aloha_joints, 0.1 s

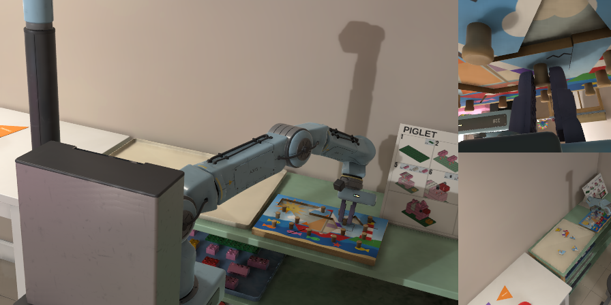R joints 22 77 -7 37 -42 113 -61, 620 -294 40, -49 0 -87, 0 -100 0, 13. Torso joints 499. Base. Camera -911 -489 859, 87 31 -39, 37 -93 7
[0.387, 1.346, -0.124, 0.644, -0.740, 1.973, -1.073, 0.18, 0.499, 0.000, 0.000, 0.000]

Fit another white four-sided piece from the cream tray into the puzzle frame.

[0.387, 1.348, -0.124, 0.643, -0.740, 1.973, -1.072, 0.32, 0.499, 0.000, 0.000, 0.000]
